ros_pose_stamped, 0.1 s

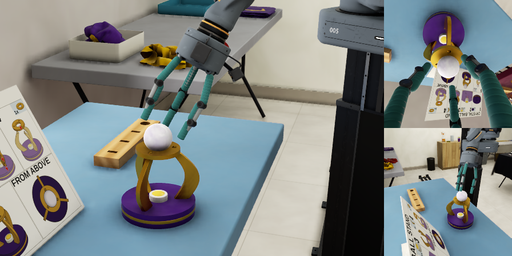R 635 -99 201, 47 -16 -87, -12 96 -25, 82. Camera 1404 788 614, -65 -68 -34, -73 69 2
pose: {position: {x: 0.6354, y: -0.0992, z: 0.2010}, orientation: {x: -0.090, y: 0.963, z: -0.107, w: 0.232}}
gripper: {position: 0.0818}

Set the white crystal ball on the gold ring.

pose: {position: {x: 0.6173, y: -0.0928, z: 0.2400}, orientation: {x: -0.090, y: 0.963, z: -0.106, w: 0.231}}
